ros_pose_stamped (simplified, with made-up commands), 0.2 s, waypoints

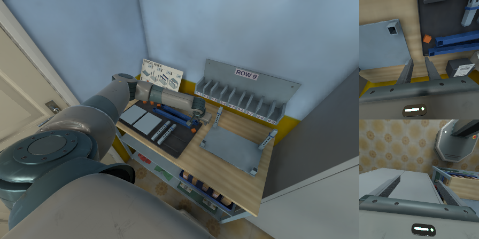R 360 -495 1041, 0 0 -100, 0 100 0, 128. L 673 242 901, 44 0 -90, -1 100 0, 40. Base. Head 34 49. Camera 119 43 1576, 54 37 -75, 56 -83 0
right_pose: {position: {x: 0.3603, y: -0.4954, z: 1.0414}, orientation: {x: 0.000, y: -1.000, z: -0.001, w: 0.001}}
right_gripper: {position: 0.1280}
left_pose: {position: {x: 0.6734, y: 0.2420, z: 0.9010}, orientation: {x: -0.002, y: 0.974, z: 0.000, w: 0.225}}
left_gripper: {position: 0.0403}
base: {forward: 0.0000, left: 0.0000, turn_left: 0.000}
head: {pan: 0.600, tilt: 0.850}

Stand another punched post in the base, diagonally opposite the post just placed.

right_pose: {position: {x: 0.3604, y: -0.4955, z: 1.0411}, orientation: {x: 0.000, y: -1.000, z: -0.001, w: 0.000}}
left_pose: {position: {x: 0.6450, y: 0.2753, z: 0.8901}, orientation: {x: -0.002, y: 0.993, z: 0.002, w: 0.120}}
head: {pan: 0.598, tilt: 0.850}
